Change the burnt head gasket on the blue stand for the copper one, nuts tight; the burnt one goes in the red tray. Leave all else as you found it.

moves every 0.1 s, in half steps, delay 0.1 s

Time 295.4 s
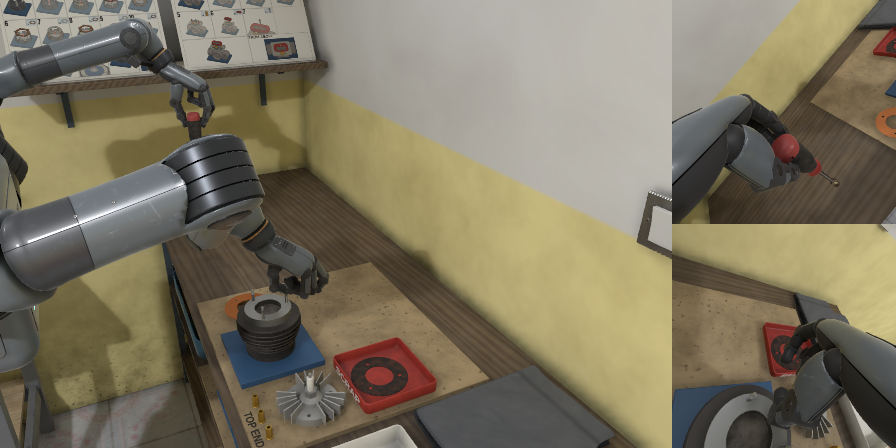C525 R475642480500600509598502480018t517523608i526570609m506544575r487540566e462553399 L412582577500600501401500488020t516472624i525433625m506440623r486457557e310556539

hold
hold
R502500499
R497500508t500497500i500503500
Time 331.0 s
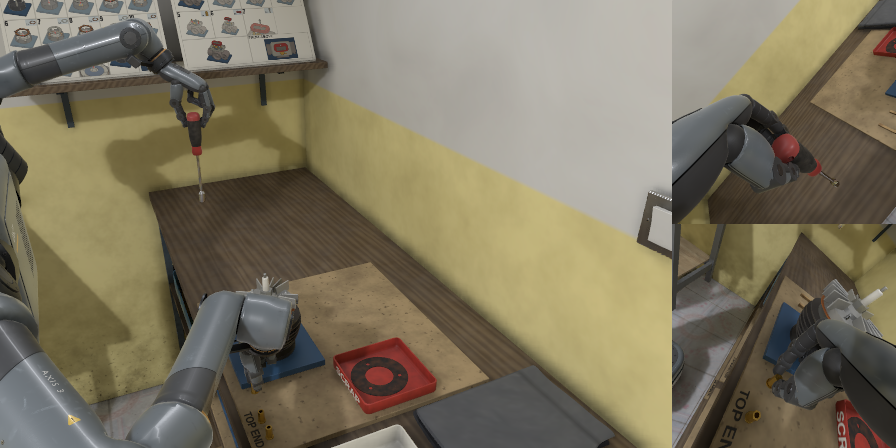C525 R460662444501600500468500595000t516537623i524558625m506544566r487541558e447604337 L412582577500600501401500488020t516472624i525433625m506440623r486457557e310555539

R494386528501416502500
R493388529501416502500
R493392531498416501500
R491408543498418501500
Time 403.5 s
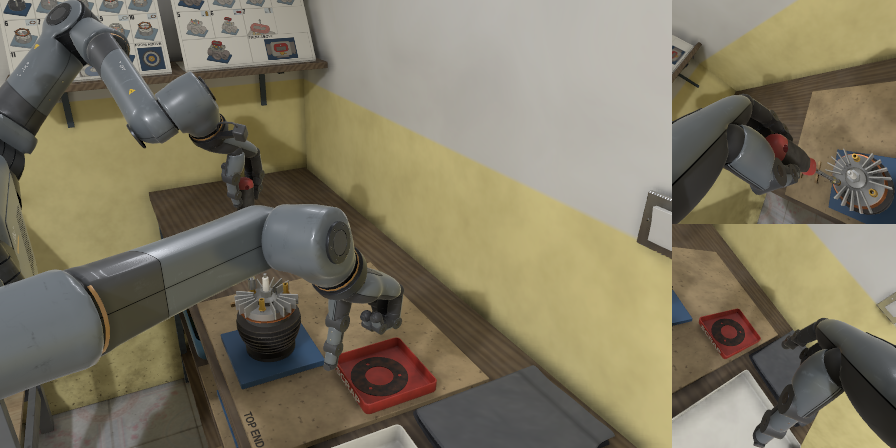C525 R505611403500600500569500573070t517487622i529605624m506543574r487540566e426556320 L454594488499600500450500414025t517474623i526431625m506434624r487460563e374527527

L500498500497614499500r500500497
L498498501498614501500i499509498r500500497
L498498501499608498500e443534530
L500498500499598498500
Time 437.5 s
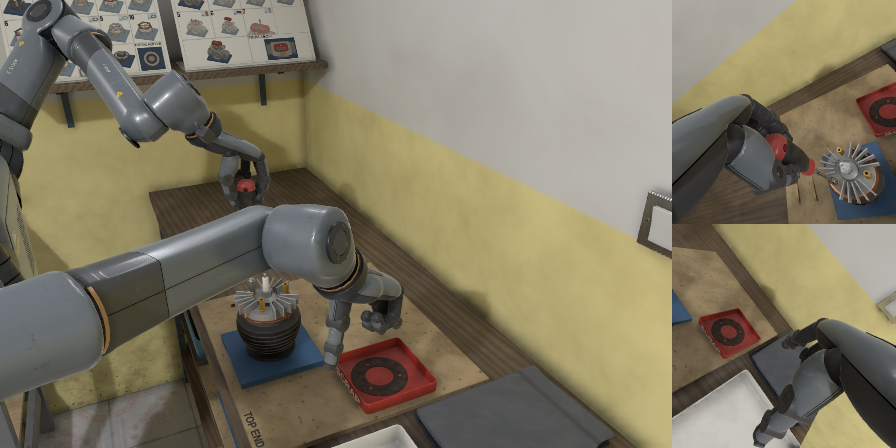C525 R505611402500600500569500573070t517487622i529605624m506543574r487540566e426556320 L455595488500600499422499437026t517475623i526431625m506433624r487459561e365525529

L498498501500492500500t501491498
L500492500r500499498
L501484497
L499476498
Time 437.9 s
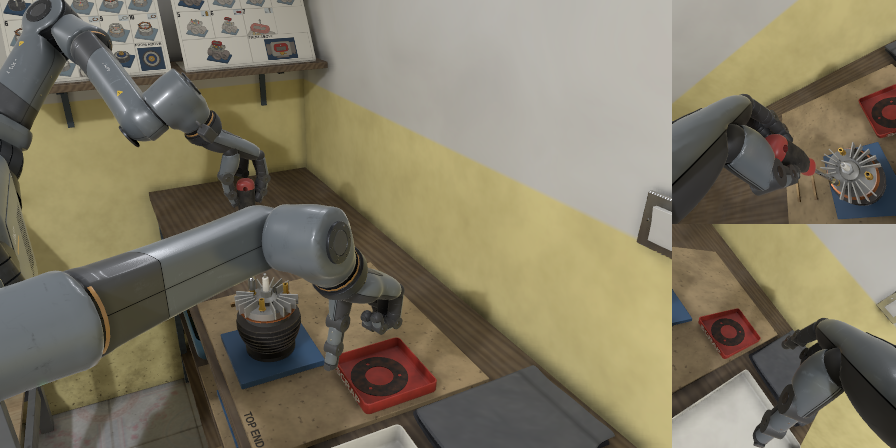C525 R505611402500600500569500573070t517487622i529605624m506543574r487540566e426556320 L454594488499600499424499435026t517475623i525431625m506433624r487459558e366524528

L499472503r500499499
L500472509t501490498m500502499
L500478509t501489498i499508498m500503499r500499499
L500490504t502487497m500504499
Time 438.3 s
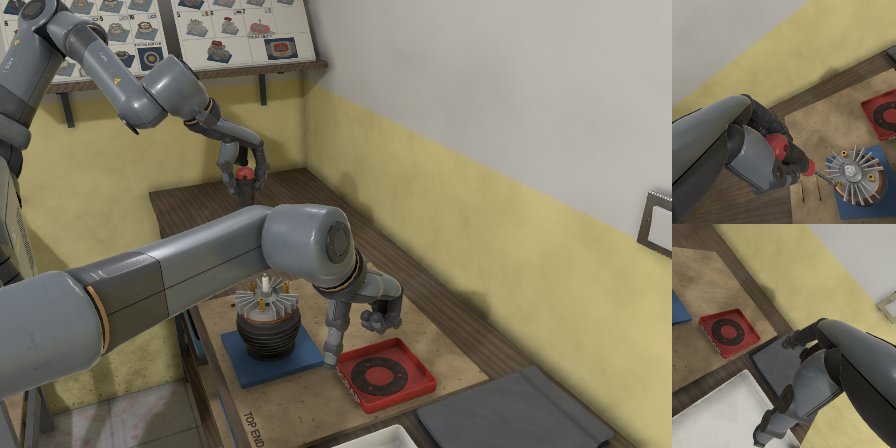C525 R505611402500600500569500573070t517487622i529605624m506543574r487540566e426556320 L455588489500600499424499435026t516474623i526431625m506433624r487458557e364524528

Lt502487497i499509498
Lt502485496i499511497m500506498
hold
L494498485505500497500
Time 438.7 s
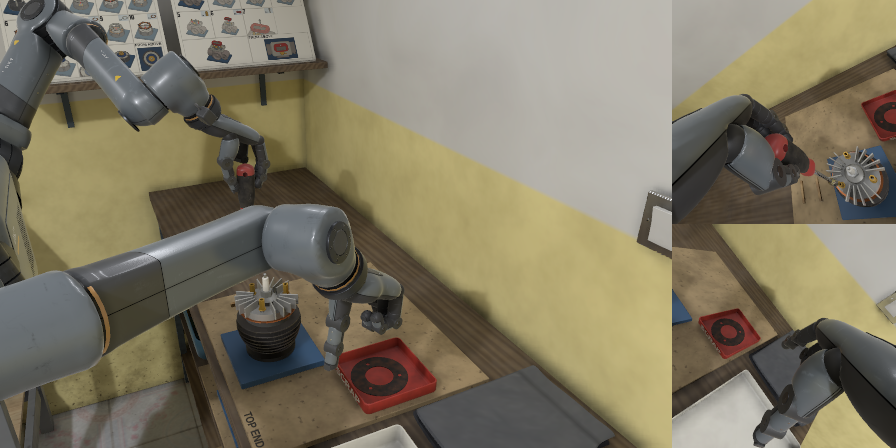C525 R505611402500600500569500573070t517487622i529605624m506543574r487540566e426556320 L455588489500600499424499435025t516474623i525431625m506434624r486457556e363524529

L483494459511504492500e504480478
L475492441515508490500
L475492436518508491500
L482496440518506491500
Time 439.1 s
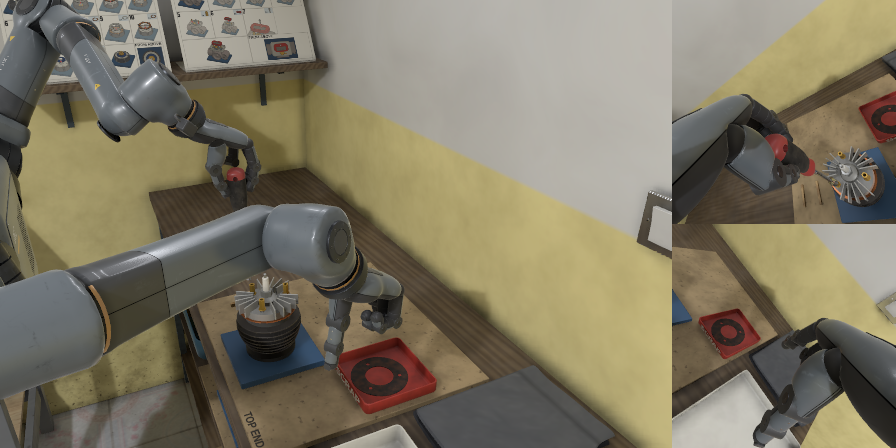C525 R505611402500600500569500573070t517487622i529605624m506543574r487540566e426556320 L451587481505600508422509438025t516474623i525432625m506434624r486457556e364520525

L493502443516506492500
L503508446514506493500
L511510449514506493500e538482448
L514512450514508493500e538484444
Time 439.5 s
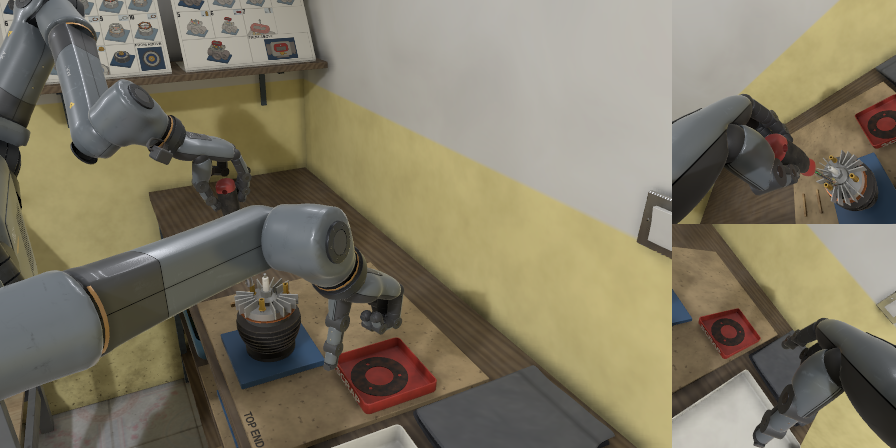C525 R505611402500600500569500573070t517487622i529605624m506543574r487540566e426556320 L450588469512597519421521443025t516474623i525432625m506434624r486457556e371516516

L514512450514506493500
L511510460510504493500
L506504481
hold
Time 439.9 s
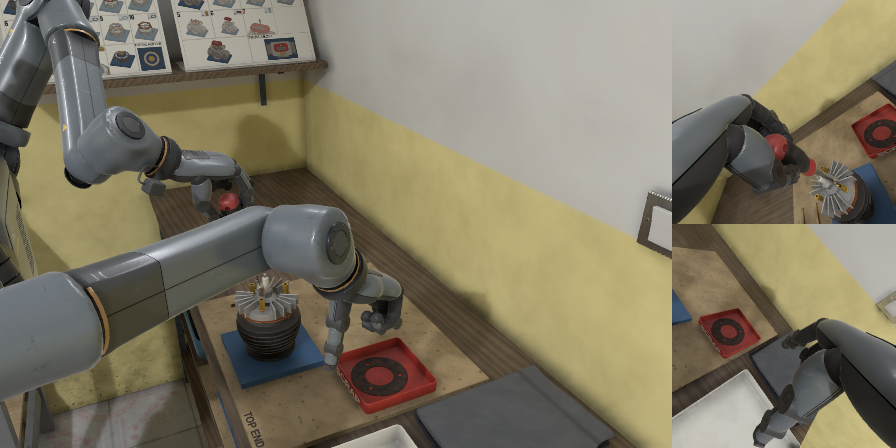C525 R505611402500600500569500573070t517487622i529605624m506543574r487540566e426556320 L453590460518594527420530449025t516474623i525432625m506434624r486457556e378513504

L499498503500502500500
hold
L498500501
L498502496
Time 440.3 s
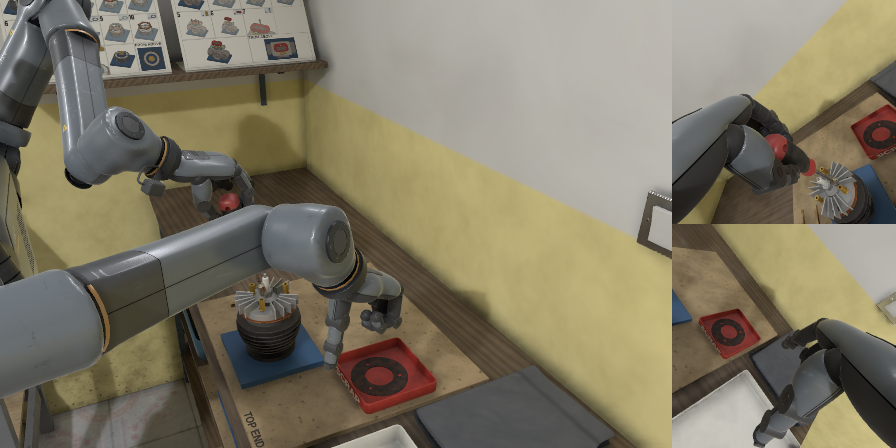C525 R505611403500600500569500573070t517487622i529605624m506543574r487540566e426556320 L453590460518594527419530449025t516474623i525432625m506434624r486457556e379513504

L497504495500498500500
L495504494
L495504494502498499500
L495506494
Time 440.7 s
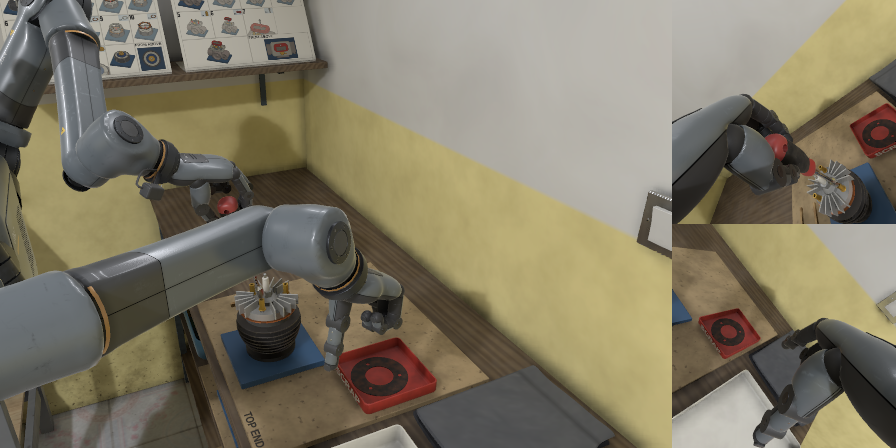C525 R505611402500600500569500573070t517487622i529605624m506543574r487540566e426556320 L453591459518594527420530448025t516474623i525432625m506434624r486457556e379514503

L497508495500498500500
L498510496
L499512498
L500512500
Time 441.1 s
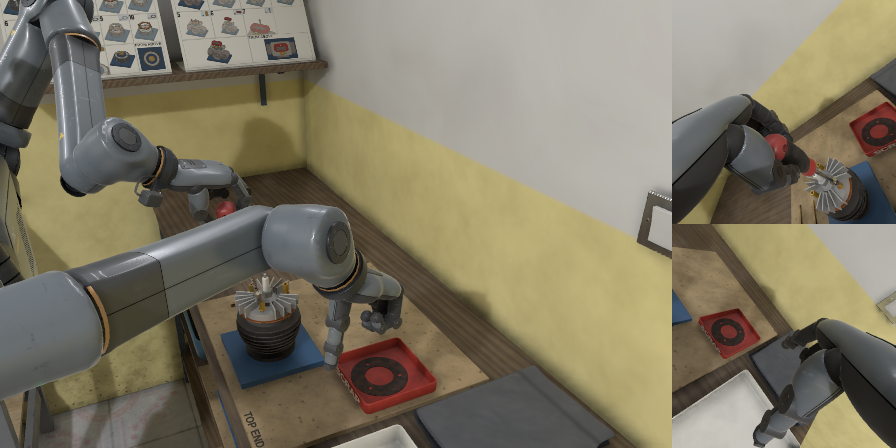C525 R505611402500600500569500573070t517487622i529605624m506543574r487540566e426556320 L452593458518594528421531448025t516474623i525432625m506434624r486457556e381514502

L498510501
L499498503
hold
hold
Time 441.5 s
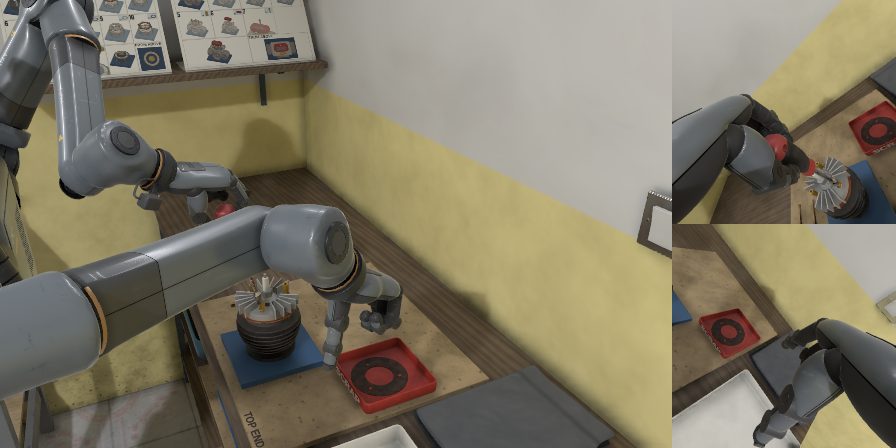C525 R505611402500600500569500573070t517487622i529605624m506543574r487540566e426556320 L452593458518594528421531448025t516474623i525432625m506434623r486457556e381514501

hold
hold
hold
L501500497502500499500
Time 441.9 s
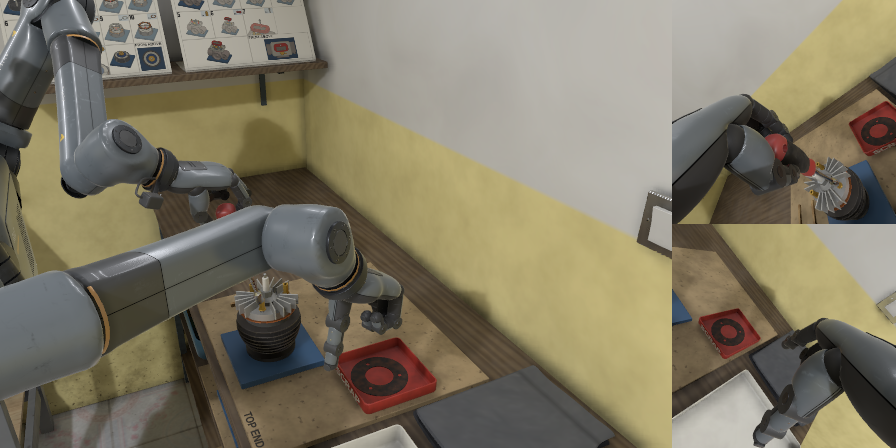C525 R505611402500600500569500573070t517487622i529605624m506543574r487540566e426556320 L452593458518594528420531448025t516474623i525432625m506434623r486457556e381514502

L504500498504498500500
L506498503
L509496509
L505496509t503485497i499511497m500505499
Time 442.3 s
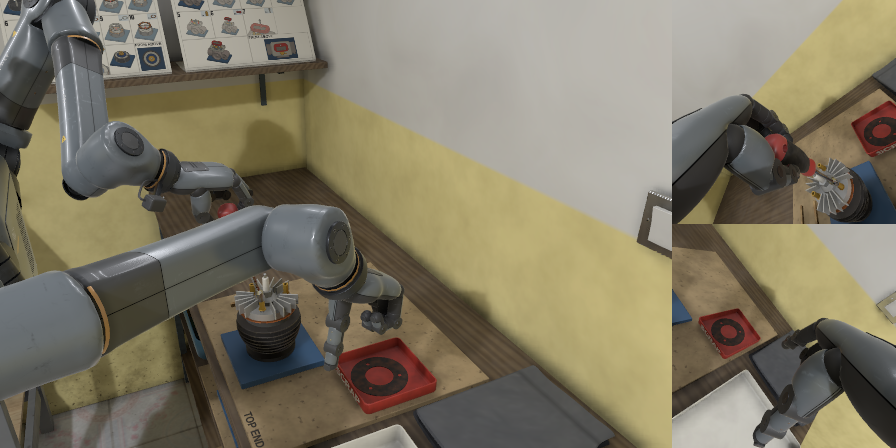C525 R505611402500600500569500573070t517487622i529605624m506543574r487540566e426556320 L453593458518594530421531447025t516474623i525432625m506434623r486457556e382514500

L498498505
hold
L502500504
L510498519489500506500
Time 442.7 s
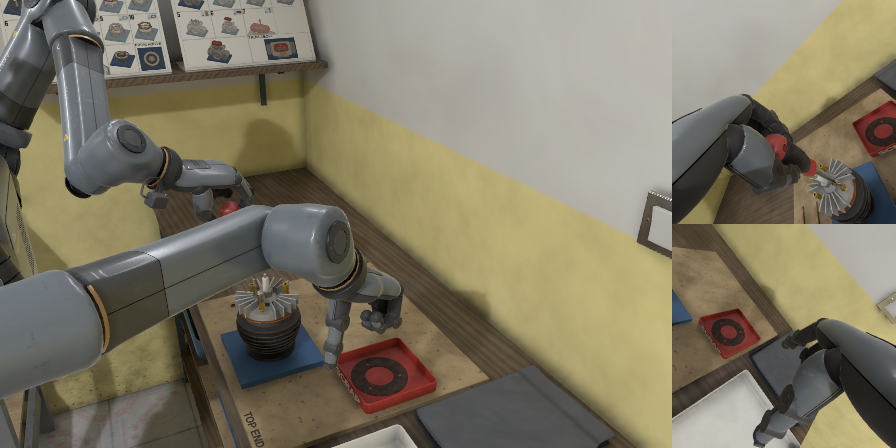C525 R505611402500600500569500573070t517487622i529605624m506543574r487540566e426556320 L453593459518594530421531447025t517474623i525432625m506434624r486457556e382514501

L520494537478498509500
L523494549472486510500
L523496551471480509500
L523500549473510514500e471528565
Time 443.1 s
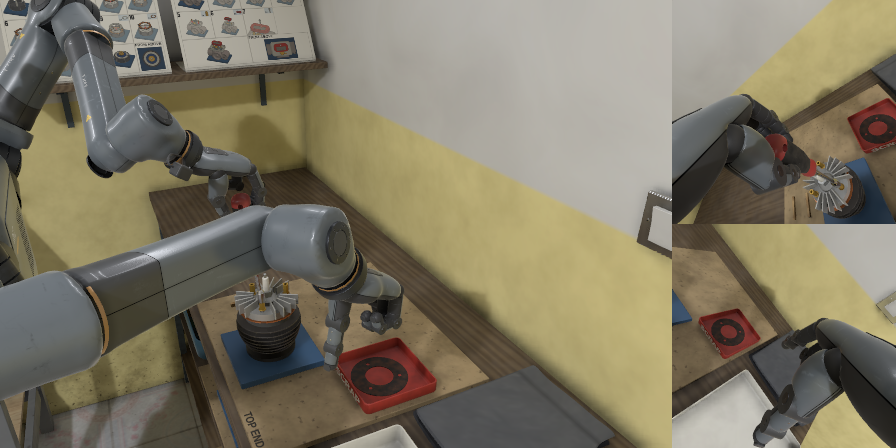C525 R505611402500600500569500573070t517487622i529605624m506543574r487540566e426556320 L457592467509598514423516438025t517474623i525432625m506434624r486457556e379517510

L524500542476546515500e454538581
L514498527486540507500
L504498512
hold
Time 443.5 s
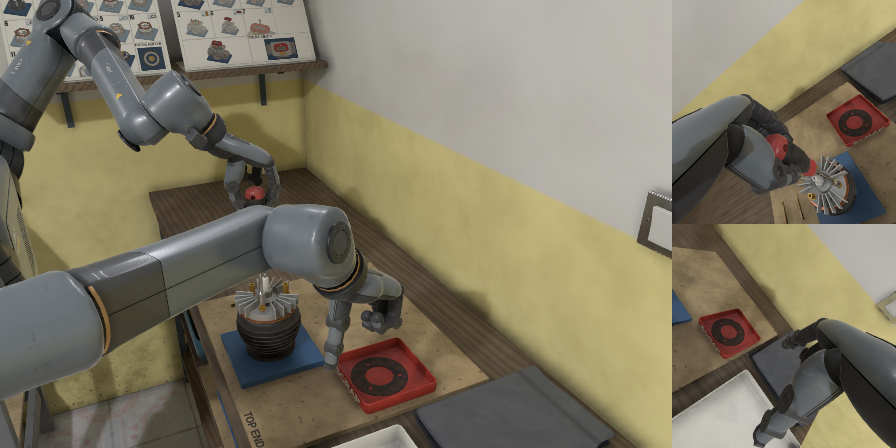C525 R505611403500600500569500573070t517487622i529605624m506543574r487540566e426556320 L461592474502600499411502454025t517474624i525432625m506434624r486457556e373523524

L500498496
L501500497500500500500
L500504500
L499508503
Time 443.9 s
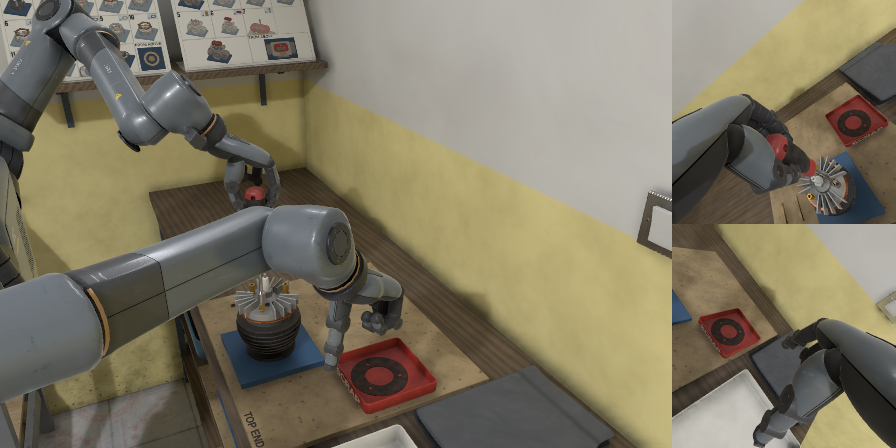C525 R505611402500600500569500573070t517487622i529605624m506543574r487540566e426556320 L461592473502600499411502455025t517474624i525432625m506434624r486457556e372524524

L498512501
L499512498
L501500497
L500498500
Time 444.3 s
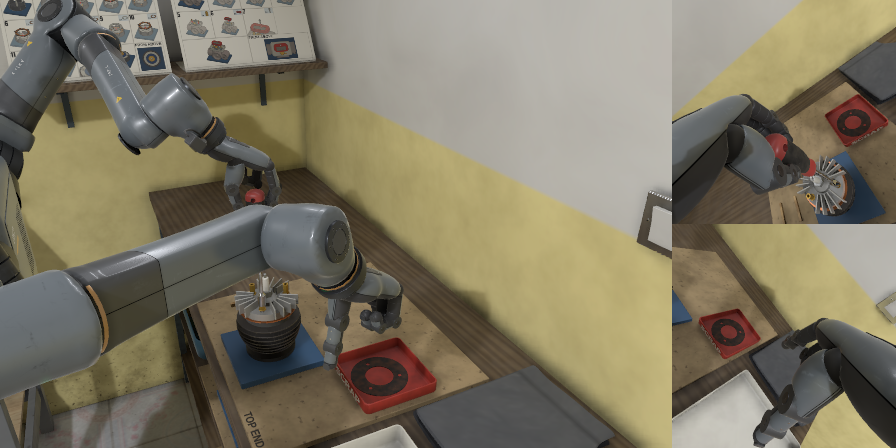C525 R505611402500600500569500573070t517487622i529605624m506543574r487540566e426556320 L461594473502600499411502455025t517474624i525432625m506434624r486457556e373524524

hold
hold
hold
hold
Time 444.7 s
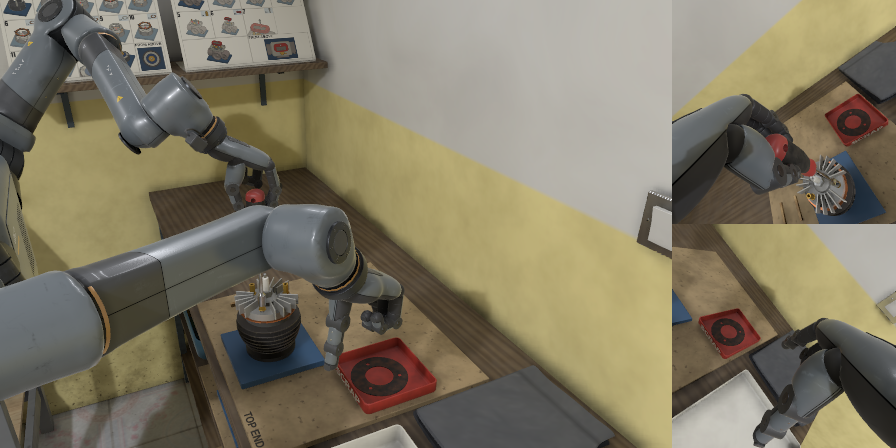C525 R505611402500600500569500573070t517487622i529605624m506543574r487540566e426556320 L461594473502600499411502455025t517474624i525432625m506434624r486457556e373524524

L500500500501544502500
L500500500502586504500
L500498504501598502500t501485496m500505498e463536549
L500498504500596500500
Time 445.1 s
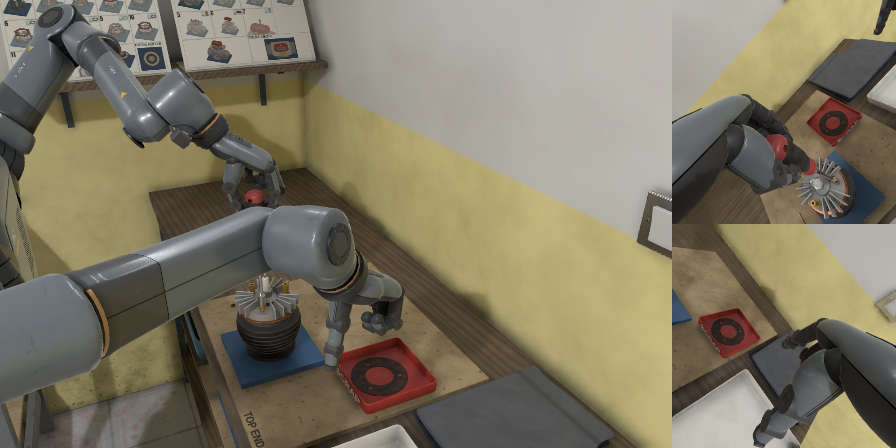C525 R505611402500600500569500573070t517487622i529605624m506543574r487540566e426556320 L461594473500600500400500493025t517475624i525432625m506434624r486457556e369528530

L501500502500596500500
L501500497500594500500e511564537
L503498496498594501500e535592540
L501498502498598501500
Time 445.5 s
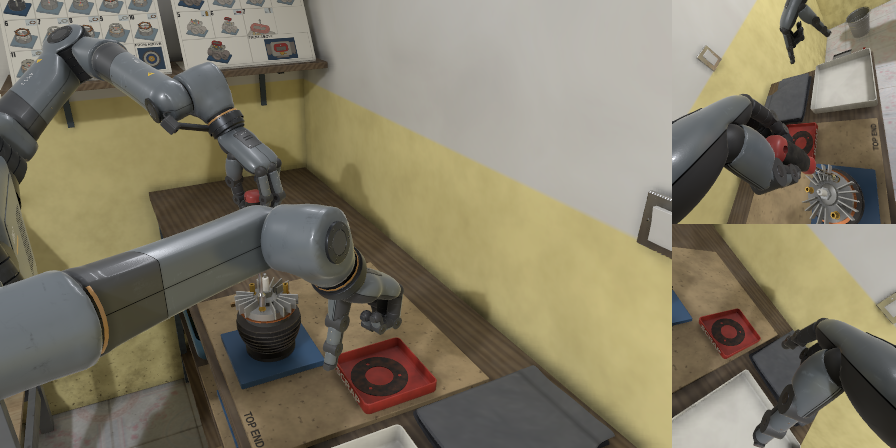C525 R505611402500600500569500573070t517487622i529605624m506543574r487540566e426556320 L461594473500600501419500559025t517475624i525432625m506435624r486457556e367538538

L499500503498604501500
L498498501498606501500
L498500496498606501500t500492498i500505499m500502499
L500500496499606503500t500499500i500500501m500500501
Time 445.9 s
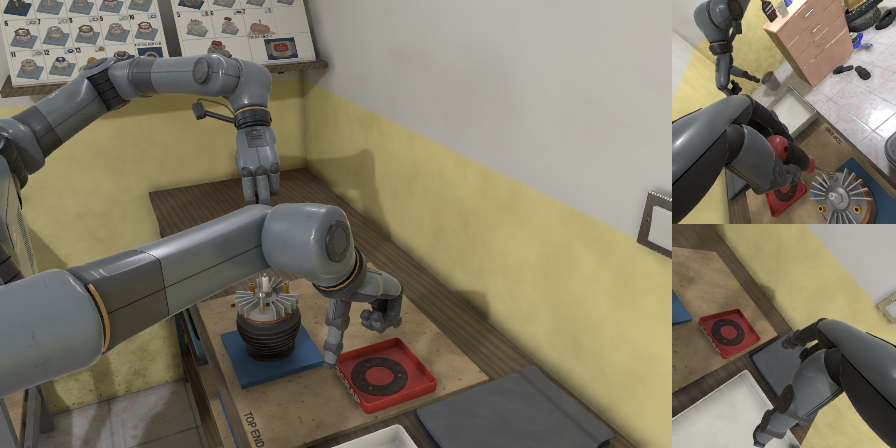C525 R505611403500600500569500573070t517487622i529605624m506543574r487540566e426556320 L461594474501600500482500598025t517475624i525432624m506435624r486457556e380553540

L501498497499582503500t500501500i500499500m500499500e572522456
L502498495t500501500i500499500m500498500
L500498496503482501500t500502500i500498500m500498500
L497498499503428501500t500502500i500497500m500497500e445476533
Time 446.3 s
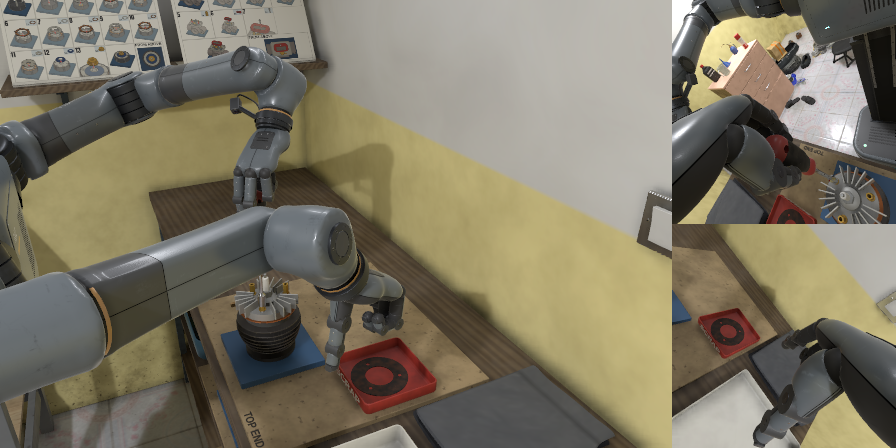C525 R505611402499600500569500573070t517487622i529605624m506543574r487540566e426556320 L462593472500600500525500597029t517477624i526430625m506433624r486457556e393559533

L496498502502396499500t500505500i501494500m500493500r500501504
L496498502499386498500i500496500r500501505
L498500501499388498500t500503500r500501505e418446521
L501500497500398500500t500501500r500501505e434432499
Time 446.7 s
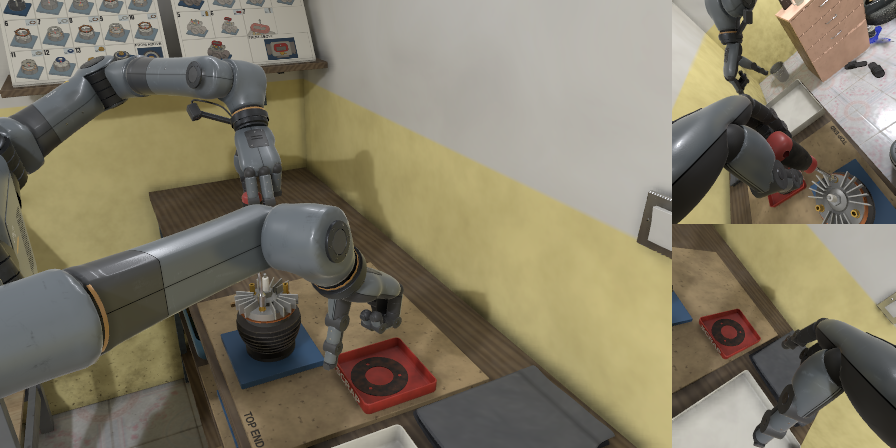C525 R504611403500600500569500573070t517487622i529605624m506543574r487540566e426556320 L461593473499600500452499588039t517481624i526425625m506426624r487458560e379552540

L501498497500406500500r500501505
L501498497501408497500m500499501r500501504
L499500498501408497500
L498500501500404500500e510460472
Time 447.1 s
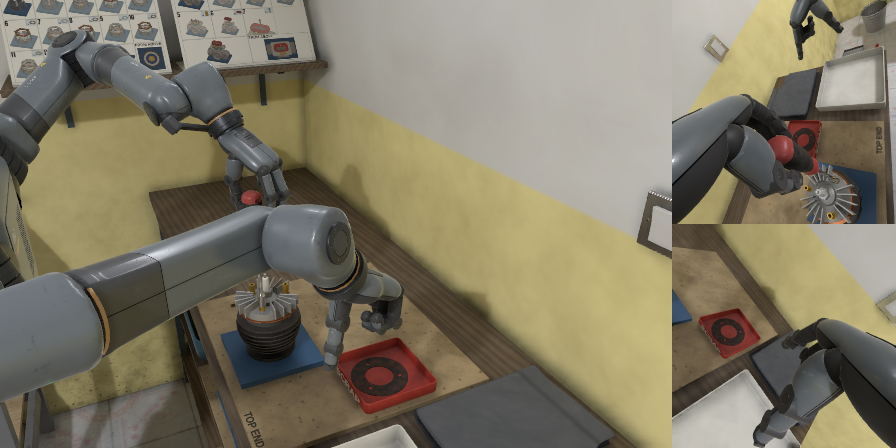C525 R505611402500600500569500573070t517487622i529605624m506543574r487540566e426556320 L461593472499600500407499536040t517482624i526425625m506425625r487460566e368540539

L500500500500394500500
L502500499502386499500
L503500496504380498500e566452424
L501498497503380501500
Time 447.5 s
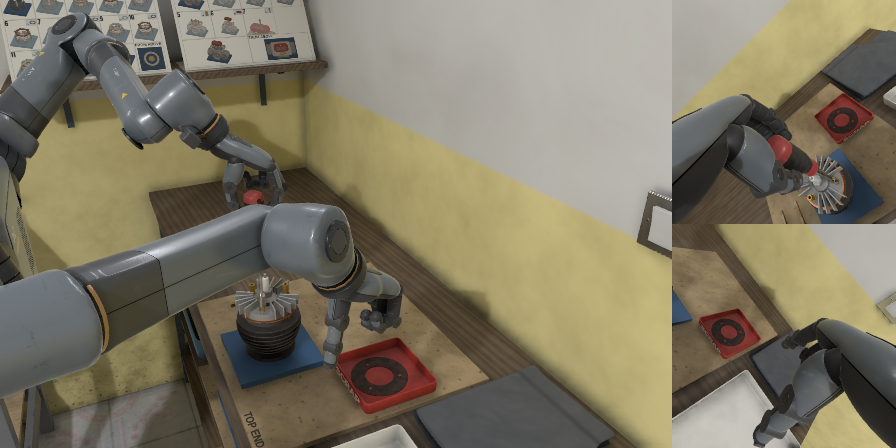C525 R505611402500600500569500573070t517487622i529605624m506543574r487540566e426556320 L461593473499600499409499458041t517482624i526425625m506425625r487460566e374532531

L499498498503380501500e567462399
L500500500503380501500t500495500i500505500m500505500e562470395
L500500500503380501500t500490500i499506500m500510500
L497500499503396501500t500492500i499507500m500506500e548494416
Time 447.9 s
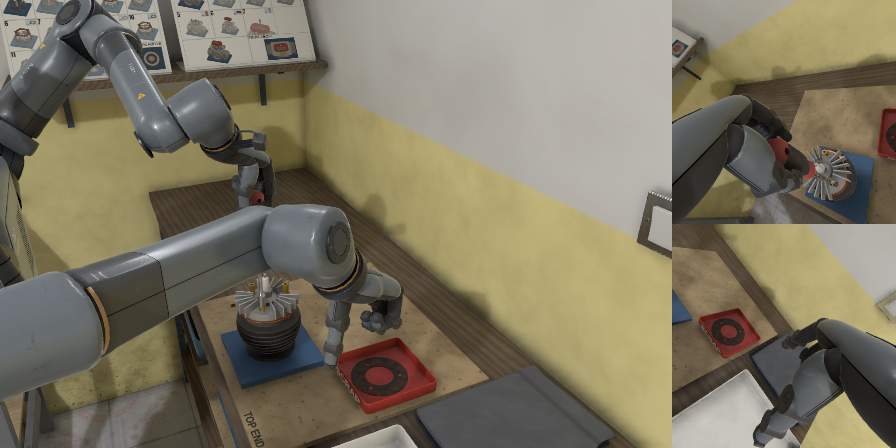C525 R505611402500600500569500573070t517487622i529605624m506543574r487540566e426556320 L461593473501600499477499403035t517479624i526428625m506427625r487460566e388524511

L496500497501442502500i499507500m500506500
L497500499501496502500t501497499i500504499m500502499
L498500501499556503500t501490497i500505498m500504498r500500498
L497500504498598501500t502483495i499507497m500506497r500500497e452492564
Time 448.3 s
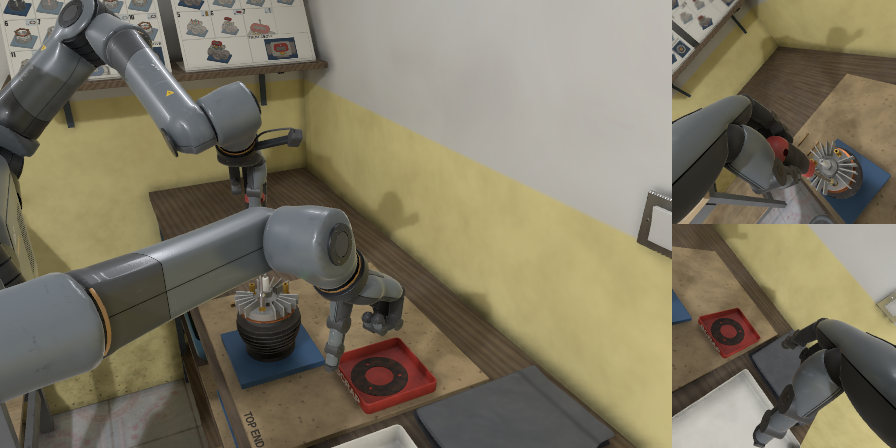C525 R505611402499600500569500573070t517487622i529605624m506543574r487540566e426556320 L462593472500600500504500400027t517476624i525432625m506433625r487460566e394523500

L496500502497616499500
L498500501499620498500i499509498m500507498r500500497e431512593
L500500500500622500500r500500497
L500500500498620501500r500500497e429540589
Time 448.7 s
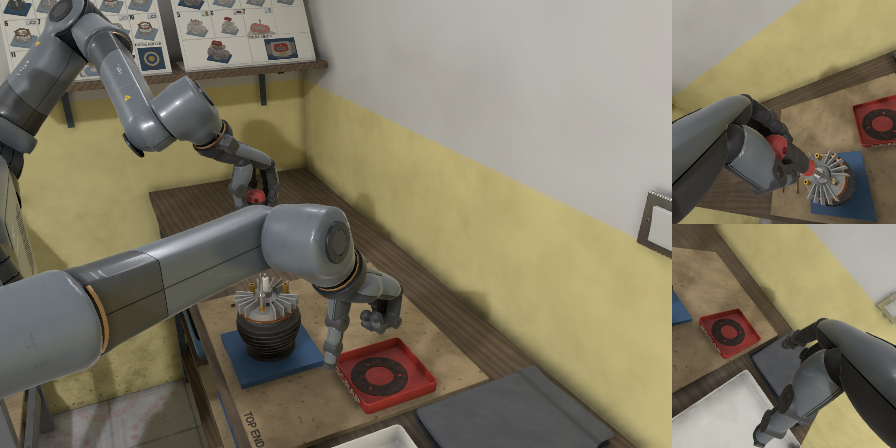C525 R505611402500600500569500573070t517487622i529605624m506543574r487540566e426556320 L461593473500600500428500431025t517474623i526431625m506433624r487460562e382523517

L500500500498618501500r500500497
L498500501497614499500
L498500501497604499500r500499497e463538546
L500500500497596499500
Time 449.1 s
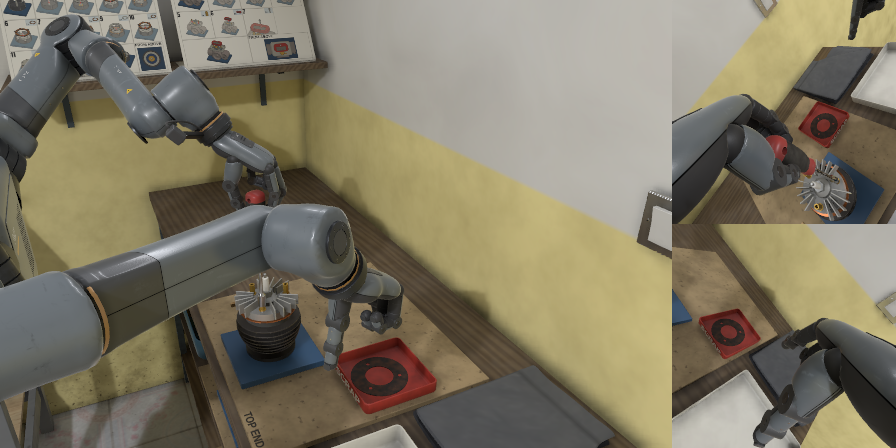C525 R505611402500600500569500573070t517487622i529605624m506543574r487540566e426556320 L461593473499600500400499509025t517474623i525431625m506434624r487460559e370533534

L502500499497594499500e508558532
L502500499498596501500t501485496r500499499e533592537
L503500501498598501500e556612529
L501500502498606501500e573602507
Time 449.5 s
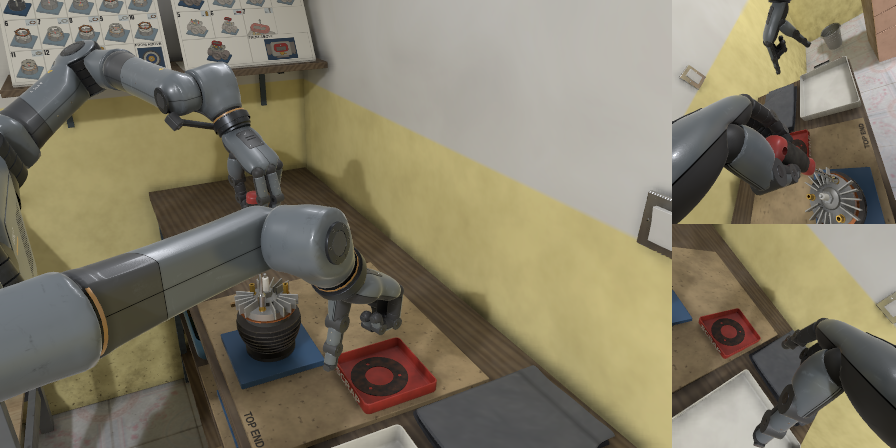C525 R505611402500600500569500573070t517487622i529605624m506543574r487540566e426556320 L461593472500600501431499572025t517474623i525431625m506434624r487458557e371545541

L499500503498614501500
L499500498499620503500
L500500496499614503500e592530443
L500500496499572503500
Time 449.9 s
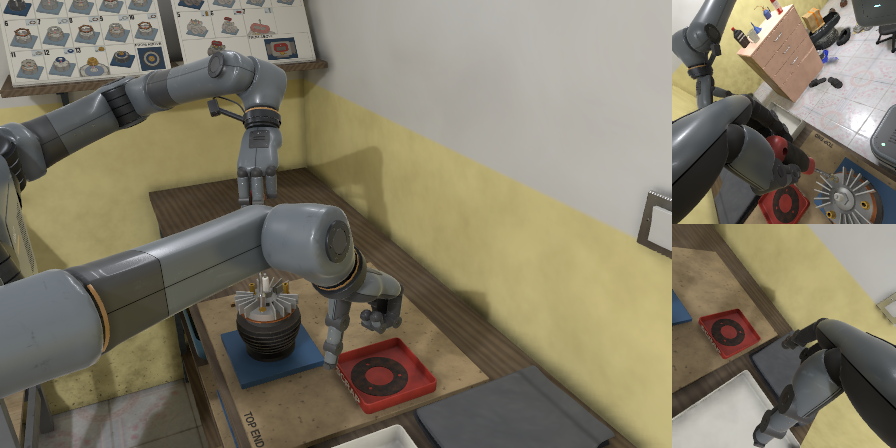C525 R505611403500600500569500573070t517487622i529605624m506543574r487540566e426556320 L461593473501600500507500600025t517474623i525431625m506434624r487458557e387562538

L499500498501526502500
hold
L496500505500500500500
Lt500491498i500506499m500504499r500499500
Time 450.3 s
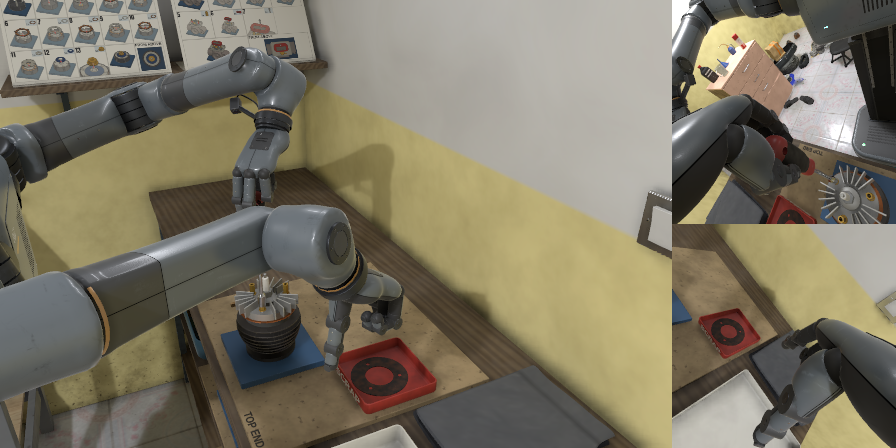C525 R505611402500600500569500573070t517487622i529605624m506543574r487540566e426556320 L461593472500600500528500596025t517474623i525431625m506434624r487458557e395564533

Lt500497500i500502500m500501500
L502498499500490500500t500501500i500499500m500499500r500501500
L500498500500452500500t500501500i500499500m500499500r500501500
L499500503503410501500t500501500i500498500m500498500e429476546
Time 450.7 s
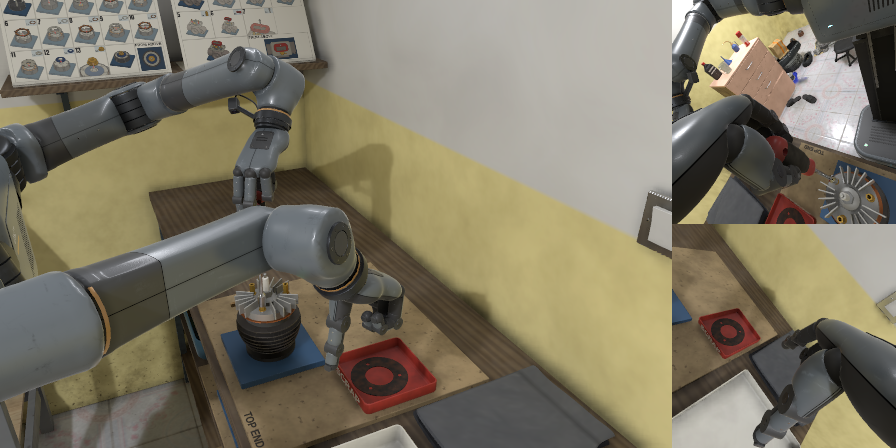C525 R505611402500600500569500573070t517487622i529605624m506543574r487540566e426556320 L461593472500600500521500598028t517476624i526430625m506433625r487458557e394564533

L496500505503390501500t500502500i500498500m500498500
L496498502499386498500t500505500i501494500m500493500r500500502
L498498496499392498500i500496500r500501505e426444519
L500500496499400498500r500501505
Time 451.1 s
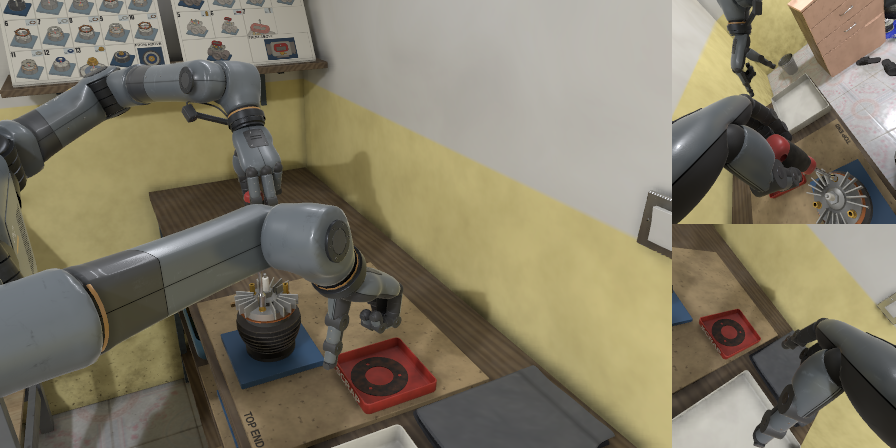C525 R504611403500600500569500573070t517487622i529605624m506543574r487540566e426556320 L461593473499600500445499583036t517480624i526426625m506428625r487458558e378558542

L501500497499404498500r500501506e463448495
L499500498500404500500r500501505
L500498500502400499500r500500504
L500500500502394499500
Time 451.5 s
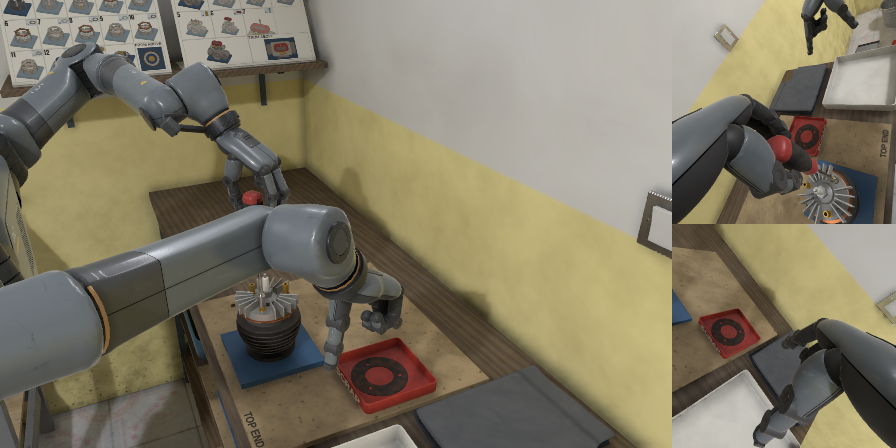C525 R505611402500600500569500573070t517487622i529605624m506543574r487540566e426555320 L461593473499600500403499526040t517482624i526425625m506425625r487460565e370546542

L502500499502388499500e551462455
L501500497502384499500
L501500497503384501500e571456424
L500500500503384501500e569452412
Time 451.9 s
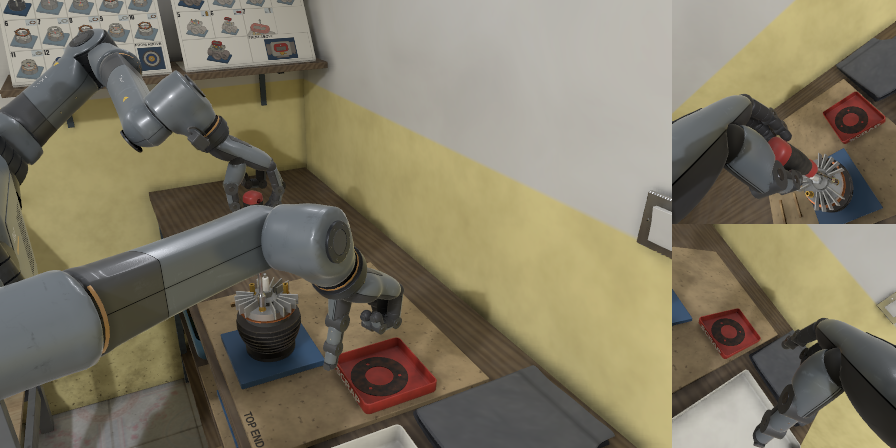C525 R505611402500600500569500573070t517487622i529605624m506543574r487540566e426556320 L461593473500600499416499445040t517482624i526425625m506425625r487459566e380539533

L500498500504384500500t500496500i500505500m500504500
L497500499504386503500t500490500i499510500m500510500e551456394
L497500499502400504500t500497500i500502500m500502500e526442387
L499496498503442501500t501492499i500503499m500503499r500500499e505454420
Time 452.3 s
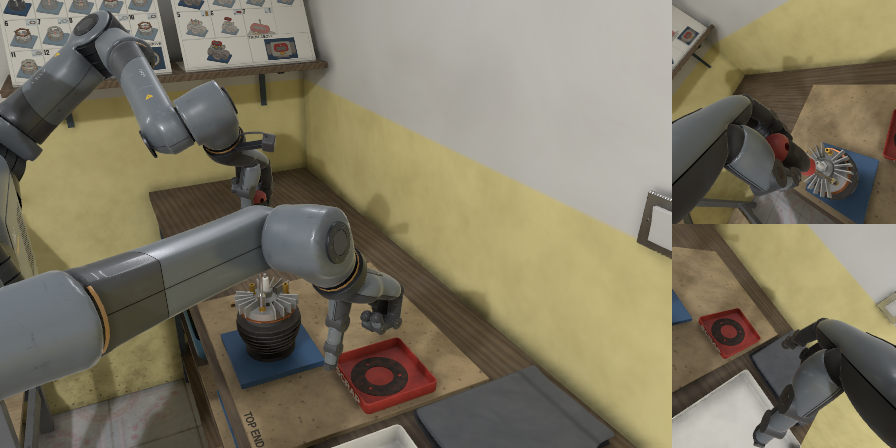C525 R505611402500600500569500573070t517487622i529605624m506543574r487540566e426556320 L461594473500600499485499401029t516476624i526431625m506431625r487459566e393530513

L499496498502496499500t502488497i500505498m500504498r500500497
L497500504500554500500t501486496i499507498m500506497e470488529
L497500506498596501500t501492498i500505499m500504499r500500497
L497500504498612501500t500491498i499507499m500505499r500500497
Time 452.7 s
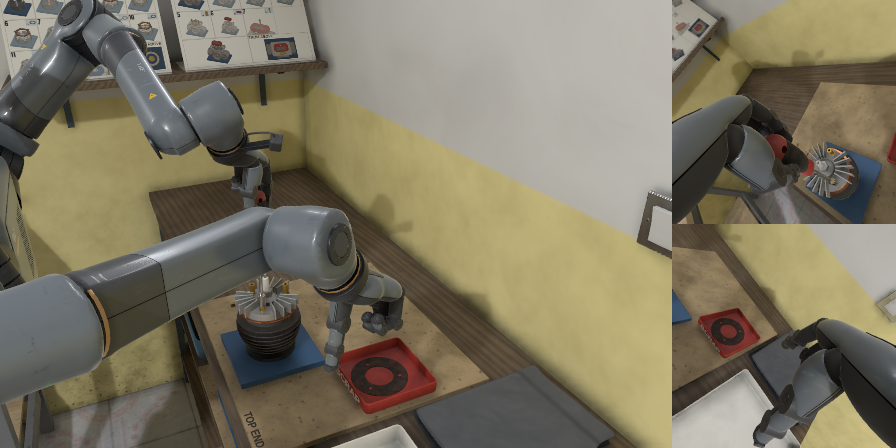C525 R505611402500600500569500573070t517487622i529605624m506543574r487540566e426556320 L461594472500600500474500403026t517473623i526431624m506432624r487459564e391524506

L498500501499616498500t501489498i499508499m500506499
L499500498499618498500t501487497i499508498m500507498r500500497
L499500498498616501500t501486497
L500500500498614501500r500499497
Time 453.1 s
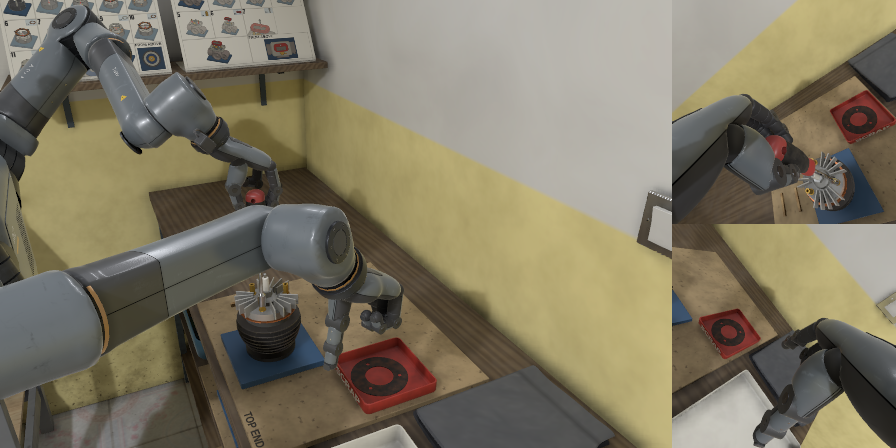C525 R505611402500600500569500573070t517487622i529605624m506543574r487540566e426556320 L461593472499600500410499456025t517474623i525432624m506433624r487459560e378528526

L499500503497610499500e449542554
L499500503497604499500
L500500500499598498500r500499499
L502500499499594498500e513564529
